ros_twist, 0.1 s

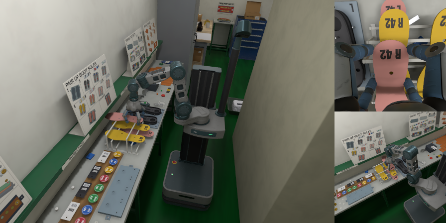R 258 -445 981, 0 0 -100, 68 -74 0, 91, tips 0 -55 157, 55 0 157, 0 55 158, -55 0 157. Base. Camera 1372 -45 1855, -82 -13 -56, -19 98 5

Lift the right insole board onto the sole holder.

twist: {linear: {x: 0.007, y: 0.000, z: -0.013}, angular: {x: 0.00, y: 0.00, z: 0.00}}
gripper: {position: 0.076}
thumb: {thumb_x: 0.000, thumb_y: 0.000, thumb_z: 0.000}
index: {index_x: 0.000, index_y: 0.000, index_z: 0.000}
middle: {middle_x: 0.000, middle_y: 0.000, middle_z: 0.000}
ring: {ring_x: 0.000, ring_y: 0.000, ring_z: 0.000}
cmd_vel: {linear: {x: 0.000, y: 0.000}, angular: {z: 0.00}}
